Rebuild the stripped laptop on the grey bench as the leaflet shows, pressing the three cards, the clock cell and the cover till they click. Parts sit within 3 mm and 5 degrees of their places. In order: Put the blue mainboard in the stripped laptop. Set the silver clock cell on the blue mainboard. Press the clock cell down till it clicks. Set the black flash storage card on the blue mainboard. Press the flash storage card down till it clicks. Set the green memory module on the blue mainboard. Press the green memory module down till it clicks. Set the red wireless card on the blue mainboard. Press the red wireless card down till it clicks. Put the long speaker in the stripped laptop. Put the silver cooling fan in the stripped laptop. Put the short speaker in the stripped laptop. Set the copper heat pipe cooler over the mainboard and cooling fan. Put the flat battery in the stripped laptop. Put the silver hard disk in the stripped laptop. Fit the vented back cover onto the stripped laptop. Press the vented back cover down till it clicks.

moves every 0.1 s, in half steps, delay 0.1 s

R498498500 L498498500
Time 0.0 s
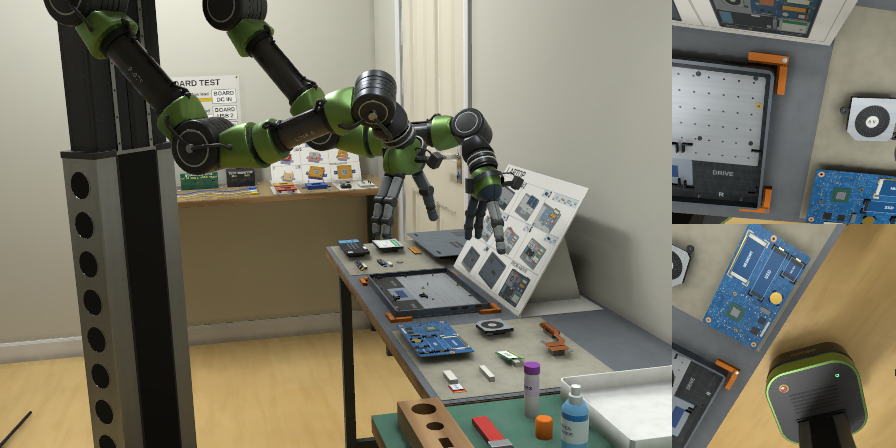C512 R529567580503600500430502429126t500425646i512574647m488574647e437531600 L575589630501600499519499402126t500575645i512426647m488426647e493532688

R498494500 L498492500
R498480500e504480498 L498480500e504478498
R496462500e504462498 L498462502e504462498
R496442500e504446498 L496444502e504446498
R496432502e504438498 L496432502e504440498
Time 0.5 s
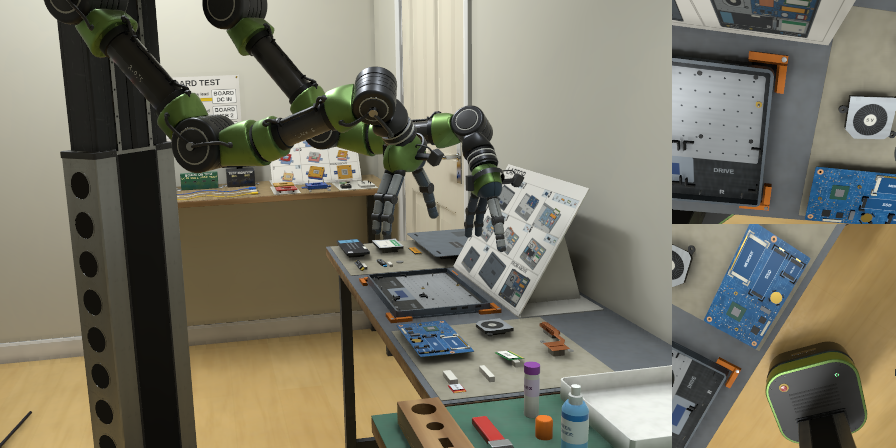C512 R529565579503600500430502429126t500425646i512574647m488574647e437529600 L575587630501600499519499402126t500575645i512426647m488426647e494530688

R496432502e506436498 L496430500e504438498
R498438500e506438498 L496436500e506438496
R498442500e504440498 L498442500e506438496
R498444500e504440498 L498444500e506440498
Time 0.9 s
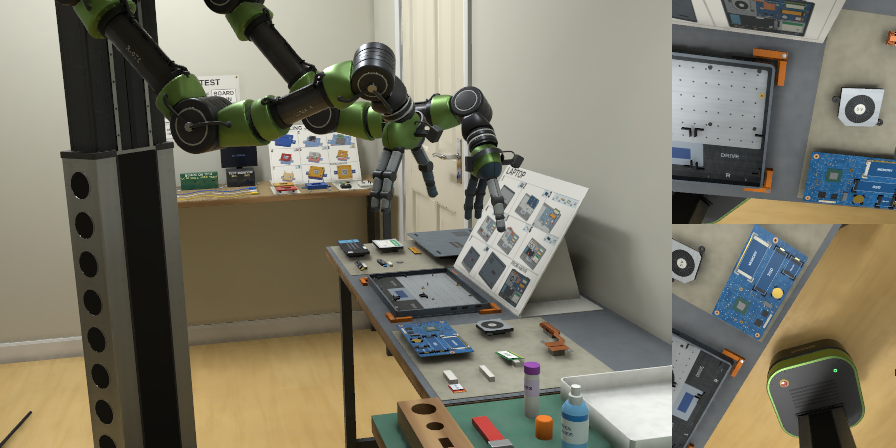C512 R529554580503600500430502429126t500425646i512574647m488574647e437520600 L575576630502600499519499402126t500575645i512426647m488426647e493521688

R498444500e504440498 L498444500e504440498
R496450500e502442498 L496450500e504440498
R496466500e500452500 L496466502e504448498
hold
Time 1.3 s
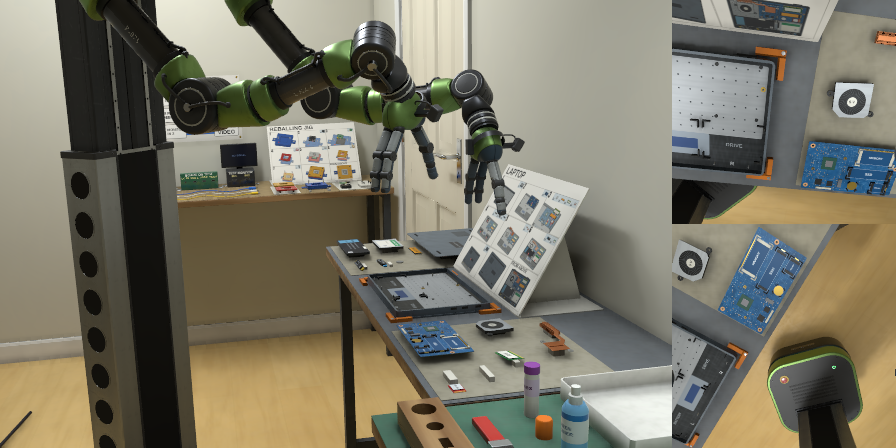C512 R529546579503600500430502429126t500425646i512574647m488574647e437511600 L575568630501600499519499402126t500575645i512426647m488426647e493513688

hold
hold
hold
L498496500
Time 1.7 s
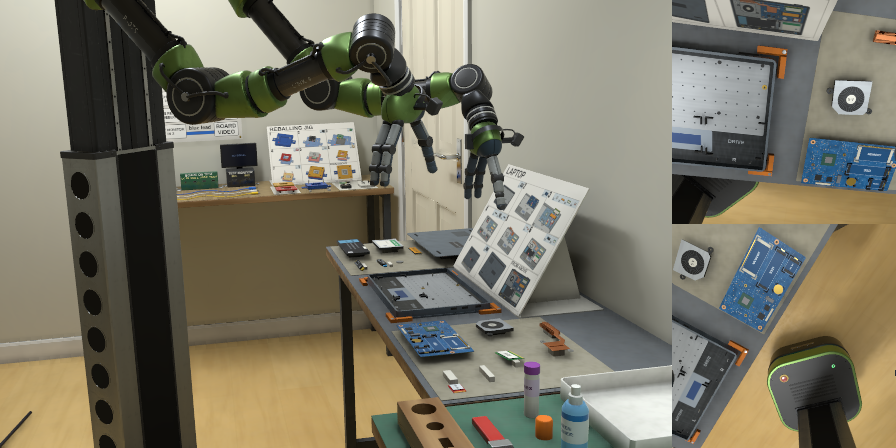C512 R529544579503600500430502429126t500425646i512574647m488574647e437508600 L575566630501600499519499402126t500575645i512426647m488426647e493509688

hold
hold
hold
hold
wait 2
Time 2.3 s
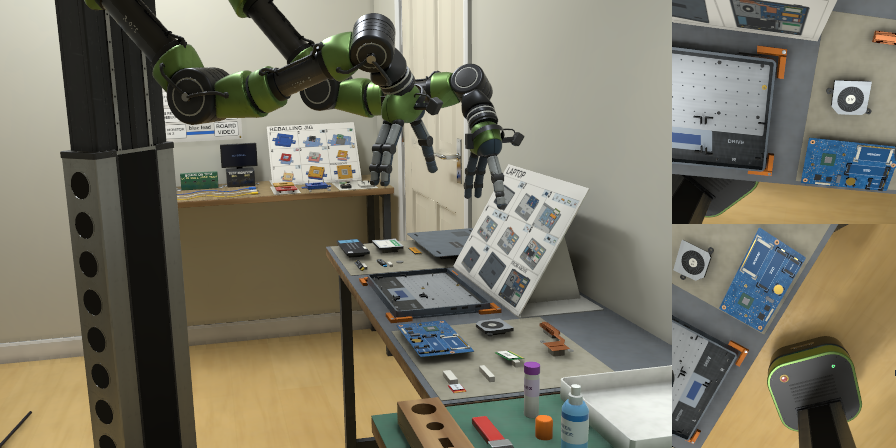C512 R529544579503600500430502429126t500425646i512574647m488574647e437508600 L575566630501600499519499402126t500575645i512426647m488426647e493509688

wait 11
R474510501498502496500t500506500i500494500m500494500 L485502518500500494500t500494500i500506500m500506500
R448522500498504494500t500512500i500488500m500488500 L471508539498500490500t500488500i500512500m500512500
R412542499496508490500t500511500i500489500m500489500 L452518568497500484500t500488500i500512500m500512500
R388552500494510488500t500511499i500490499m500490499 L439522588495500478500t500489500i500511500m500511500
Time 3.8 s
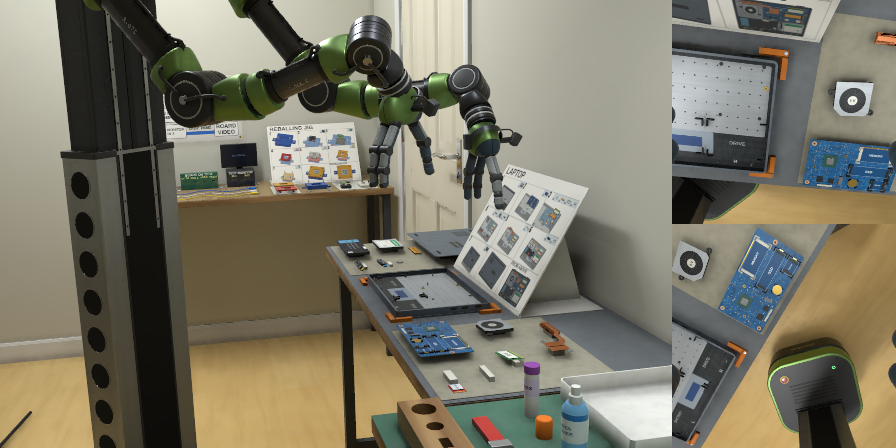C512 R527546579504600500429503429119t500431646i512567647m488567647e434510601 L574567632503600499519498402119t500569646i512433647m488433647e491511690

R372560500492512486500t500511499i500490499m500489499 L429528602495500474500t500489500i500511500m500511500
R366564498492512486500t500511500i500489500m500489500 L427530608495500472500t500489500i500511500m500511500
R366566496492512486500t500512500i500488500m500488500 L427532610497500472500t500489500i500511500m500511500
R368568496494512486500t500513496i500487496m500487496 L427532610497500474500t500489498i500511497m500511497
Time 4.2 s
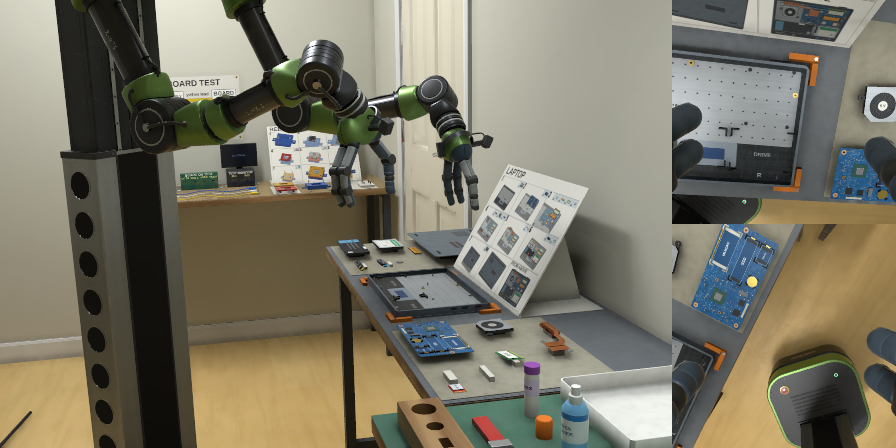C512 R509554579511599495426505433091t500445645i512554646m488553646e414523607 L565571646516599496519493402091t500555646i512447647m488447647e473523702

R368568496494512486500t500512492i500488492m500488492 L427532608497500474500t500489494i500511493m500511493
R366568498494512486500t500512487i500489489m500490489 L427532610497500474500t500488488i500512487m500512487
R366566498492512486500t500508499i500495499m500495499 L427532610495500472500t500495493i500505493m500505493
R364566498492512486500t500501497i500499497m500499497 L425532610495500472500t500496493i500504493m500504493
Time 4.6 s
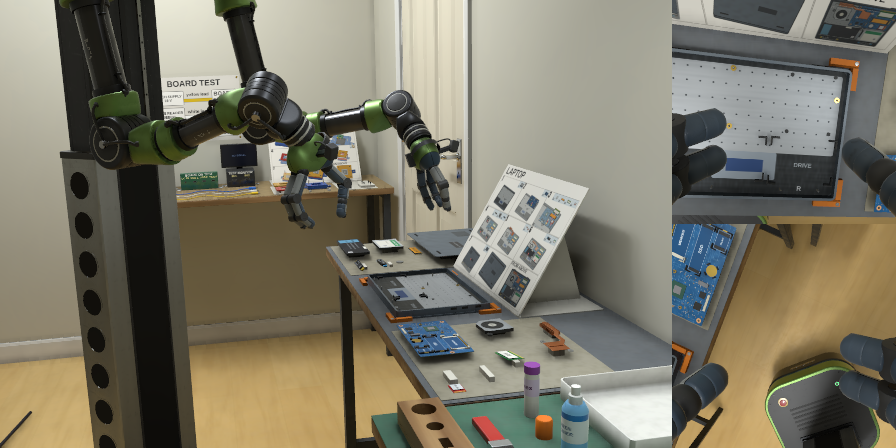C512 R489565579519598491422509438059t500461638i512537639m488537639e392530617 L554576664530595494517488402061t500540640i512462640m488462640e453530712

R364566498492512486500t500504499i500497499m500497499 L425532610495498472500t500498500i500501500m500501500
R366568498492512486500t500514494i500489496m500489496 L427532610497498472500t500492498i500506499m500506499
R370568498492512488500t500501498i500500499m500500499 L431532606497498474500t500498500i500501500m500501500
R378564498492512488500t500505497i500496498m500496498 L435532600497500474500t500494497i500504498m500504498
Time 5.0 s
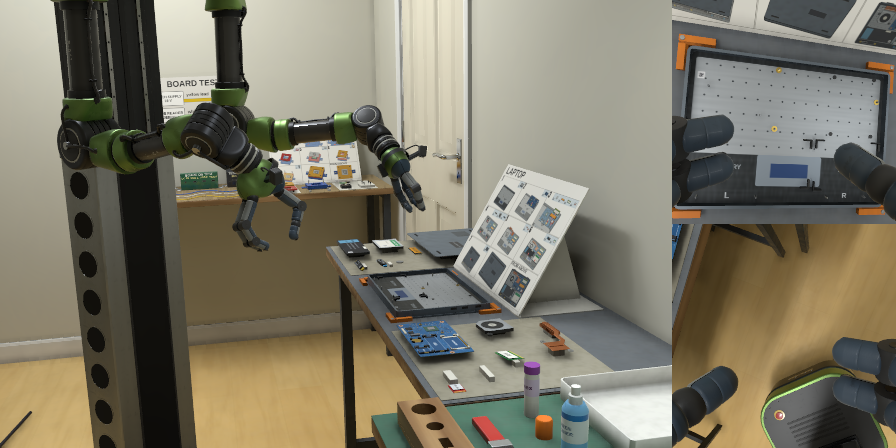C512 R468575578525596485419513443046t500469635i512532637m488532637e372530630 L543581681544589491515482403052t500535635i512466635m488466635e431530718

R396554499494510490500t500493498i500504497m500504497 L445526584497500478500t500491496i500506497m500506497
R418540501494508492500t500500499i500500499m500500499 L458520563497500484500t500491496i500507497m500507497
R448524502t500495499i500503498m500503498 L473510539500498490500t500504500i500497500m500497500
Lt500509500i500494500m500494500
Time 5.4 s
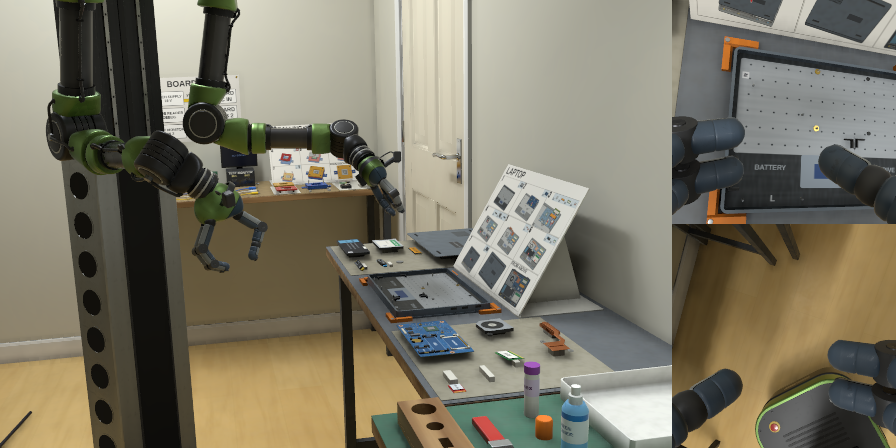C512 R451584578530593480417516447046t500469632i512532634m488532634e363527644 L535585695554583489513478403036t500526631i512473632m488473632e417528716

R490506500
hold
hold
hold
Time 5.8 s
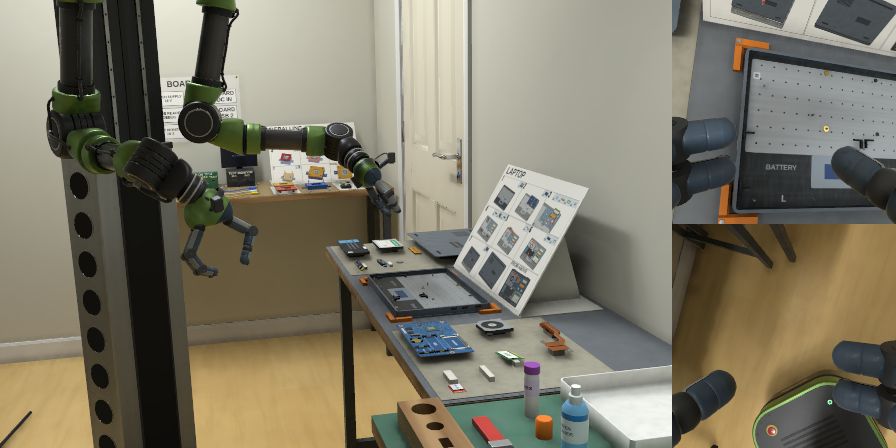C512 R448586578531593479416516447050t500466631i512533633m488533633e362526647 L533586698556582489513478403050t500534631i512467632m488467632e415527715

hold
hold
R498498500 L498500502
hold
L498500502
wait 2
B500500503
B502499511
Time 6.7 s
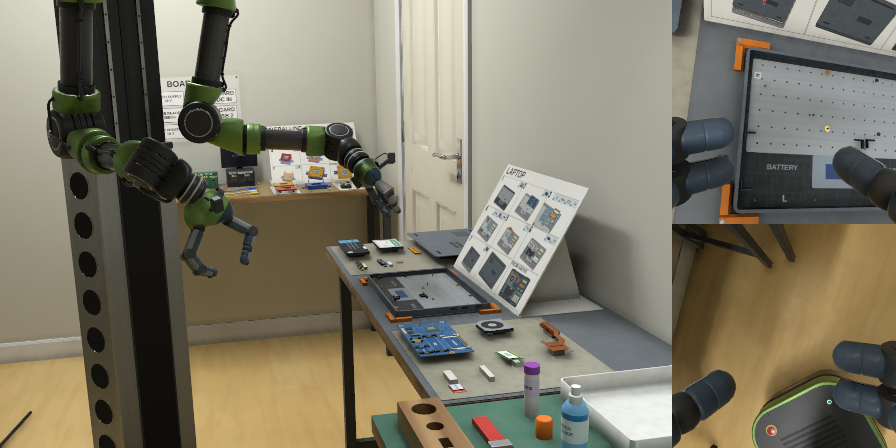C512 R447586578530593479416515447050t500466631i512533633m488533633e362526647 L533586698556582489513479403051t500535631i512467632m488467632e415527715

B503497523
B505495536
B507494548
B509494558
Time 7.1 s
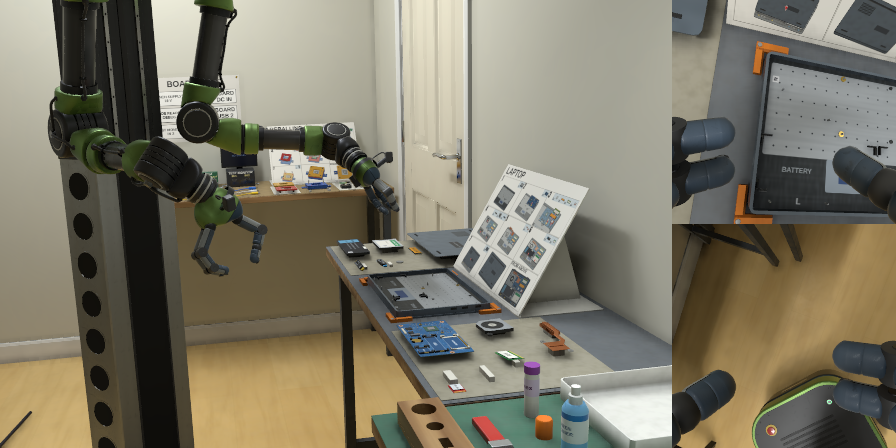C512 R454586580532593481420515442050t500466631i512533633m488533633e364526643 L532586705557582493519479404051t500535631i512467632m488467632e414527714

B510493566
B511492573
B511491578
B512492581
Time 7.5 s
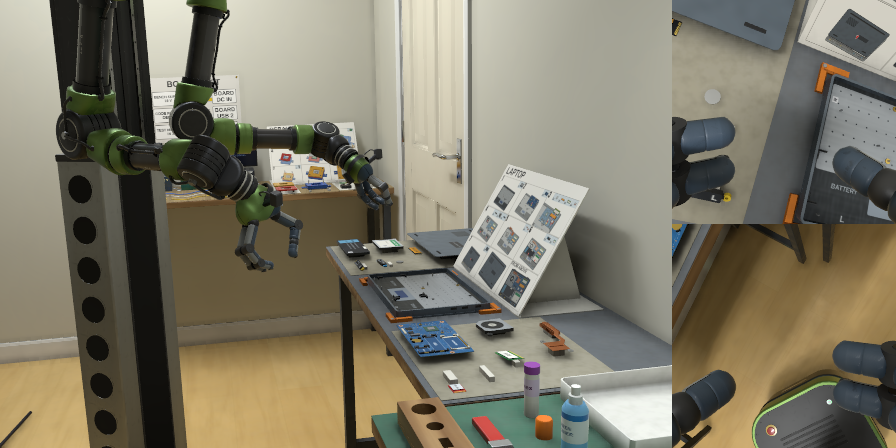C512 R473586588535593487432515429050t500466631i512533633m488533633e373526634 L528586725557582503536479409051t500535631i512467632m488467632e409527713

B512492581
B512491579
B511491576
B510492570
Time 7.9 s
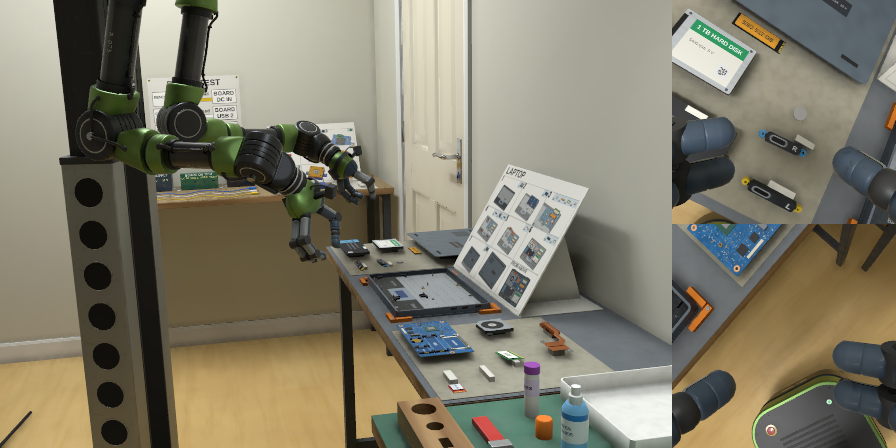C512 R495586603537593495450515415050t500466631i512533633m488533633e387526625 L516586749555582516556479420051t500535631i512467632m488467632e404527710

B509494563
B508494553
B506495543
B504496531
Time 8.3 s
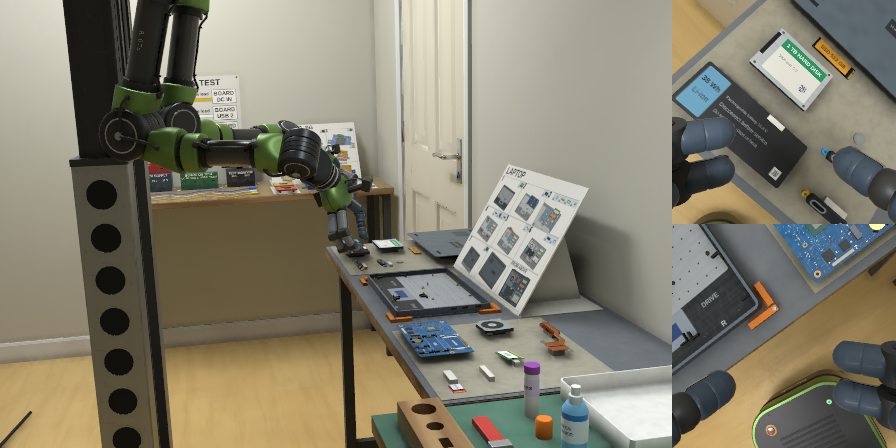C512 R509586619537593502466515407050t500466631i512533633m488533633e399526621 L504586766551582526570479431051t500535631i512467632m488467632e400527707

B503498518
hold
hold
hold
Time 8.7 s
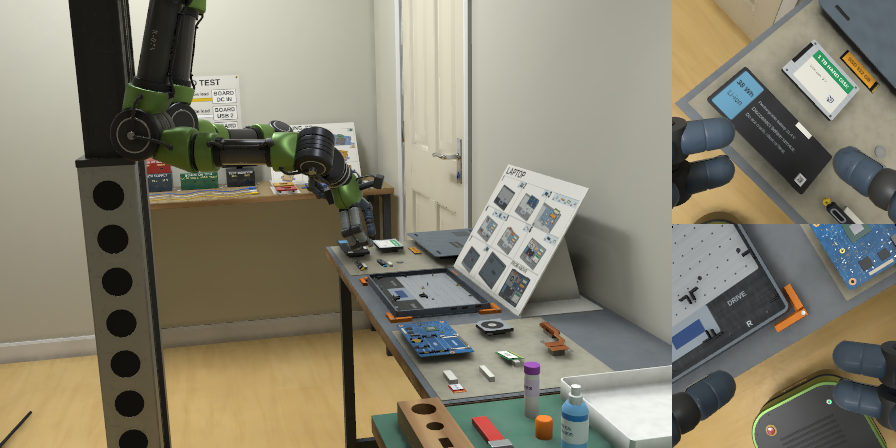C512 R513586625537593504472515405050t500466631i512533633m488533633e403526619 L499586771549582529574479436051t500535631i512467632m488467632e399527706

hold
E494501
E473503
E442507
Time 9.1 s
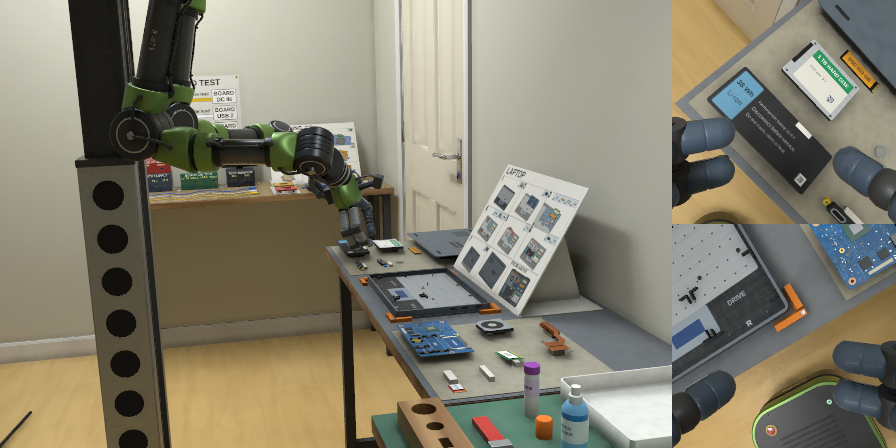C512 R513586624537593504472515405050t500466631i512533633m488533633e403526619 L499586771549582529574479436051t500535631i512467632m488467632e399527706

E412510
E398512
E405511
E433508
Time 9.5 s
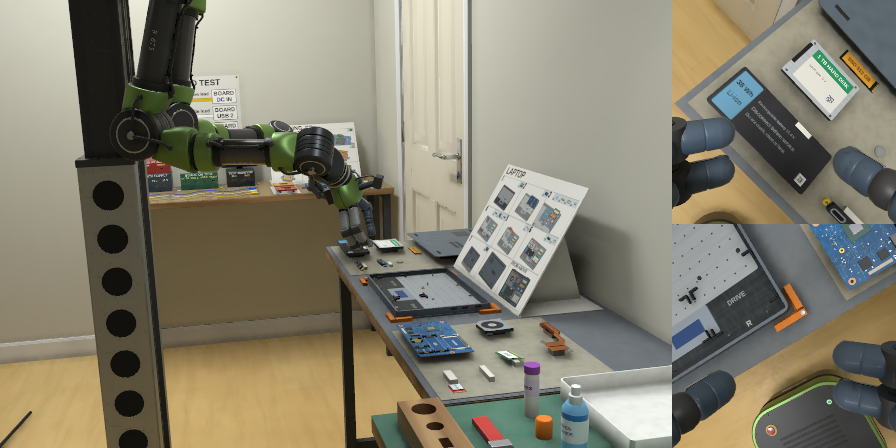C512 R513586624537593504472515405050t500466631i512533633m488533633e403526619 L499586771549582529574479436051t500535631i512467632m488467632e399527706

hold
hold
hold
hold
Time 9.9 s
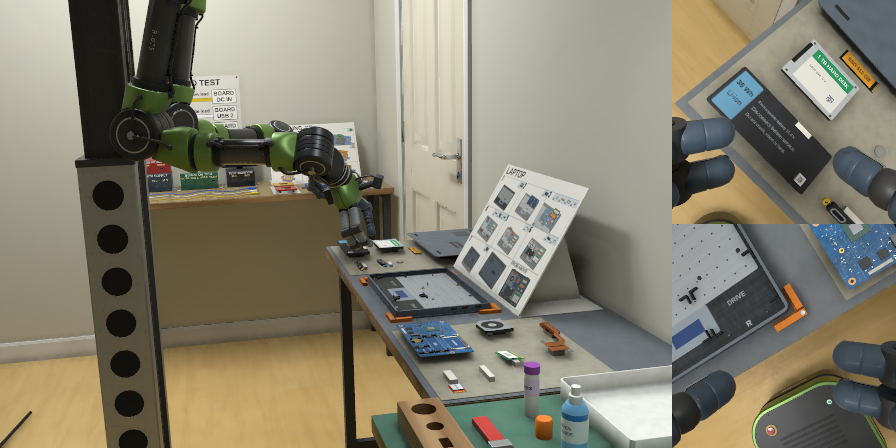C512 R513586624537593504472515405050t500466631i512533633m488533633e403526619 L499586771549582529574479436051t500535631i512467632m488467632e399527706

hold
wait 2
B504502500
B513505500
B524509500
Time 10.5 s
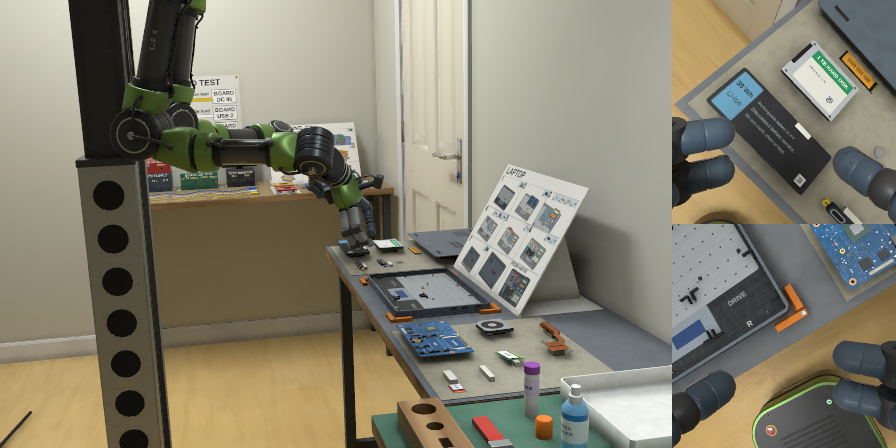C512 R514586625537593504472516405050t500466631i512533633m488533633e404526620 L499586771549582529574479436051t500535631i512467632m488467632e399527706

B535513500
B545516500
B552519500
B557521500
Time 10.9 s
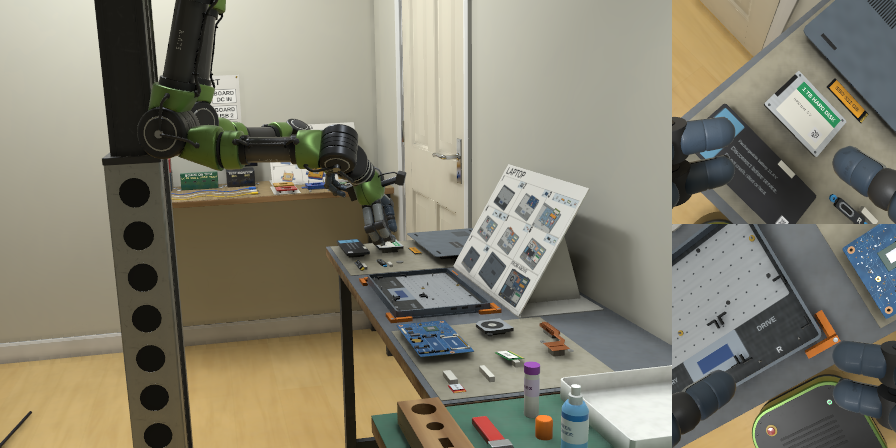C512 R528586632537593504472516405050t500466631i512533633m488533633e416526626 L513586779549582529574478436051t500535631i512467632m488467632e412527713

B561523500
B562523499
B561523499
B557522500
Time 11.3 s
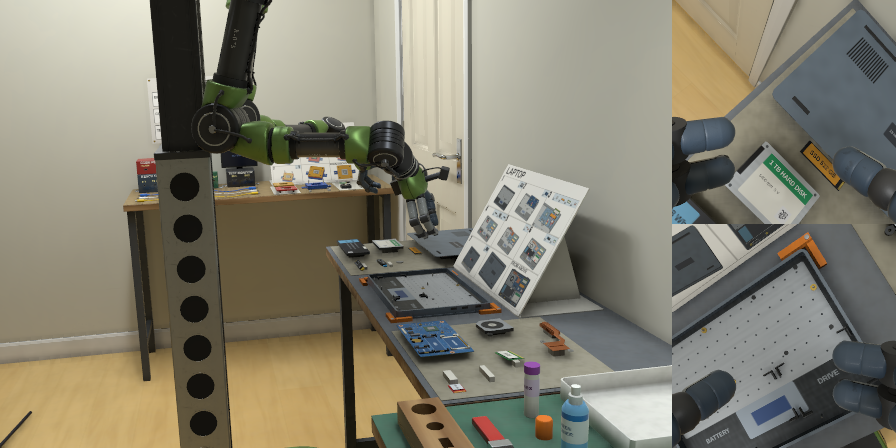C512 R552586646537593504472515405050t500466631i512533633m488533633e439526639 L538586792549582529574479436051t500535631i512467632m488467632e435527726

B552520500
B545517500
B537513500
B526509500
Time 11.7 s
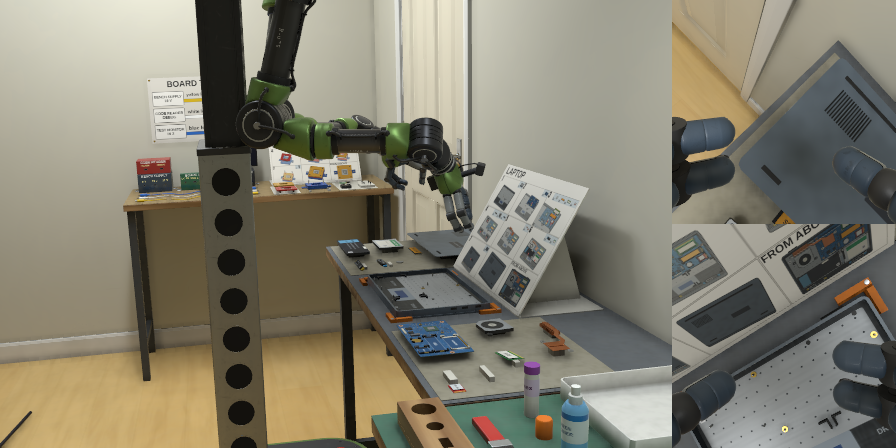C512 R572586657537593504472515405050t500466631i512533633m488533633e459526651 L557586803549582529574479436051t500535631i512467632m488467632e455527737

B514505500
hold
hold
hold
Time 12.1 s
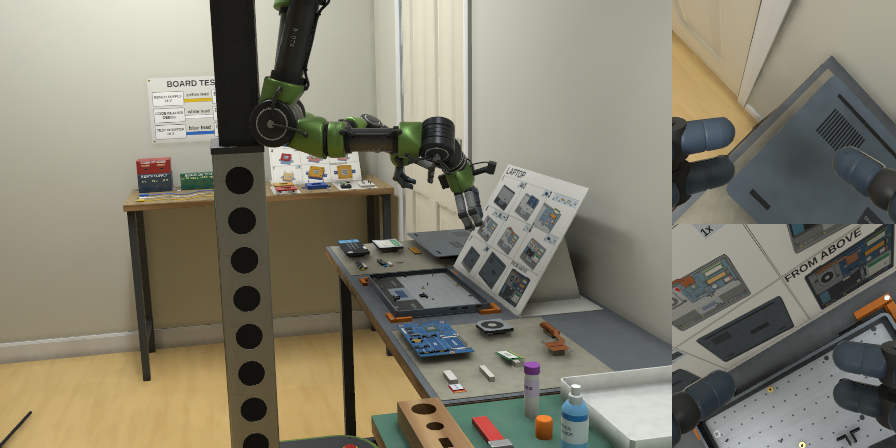C512 R576586659537593504472515405050t500466631i512533633m488533633e466526654 L562586806549582529574479436051t500535631i512467632m488467632e462527740

hold
hold
hold
hold
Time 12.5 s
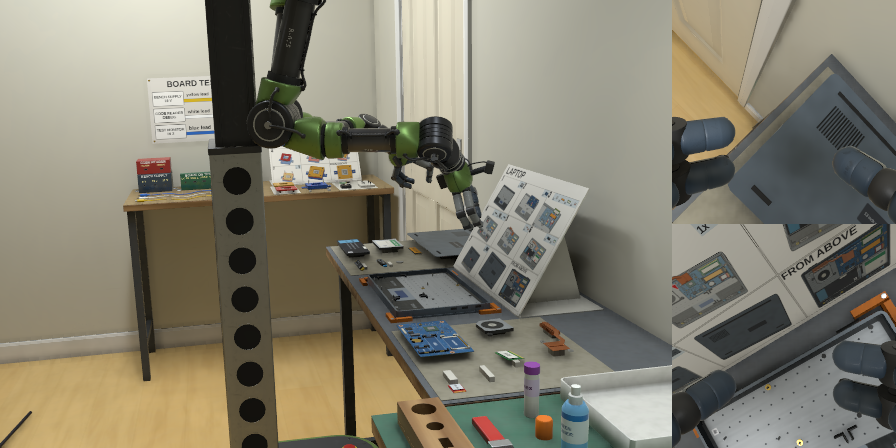C512 R576586659537593504472516405050t500466631i512533633m488533633e466526654 L561586805549582529574479436051t500535631i512467632m488467632e462527741

hold
hold
R490504484500506502500 L492498499506508503500
R487510470501512504500 L488498498509516506500
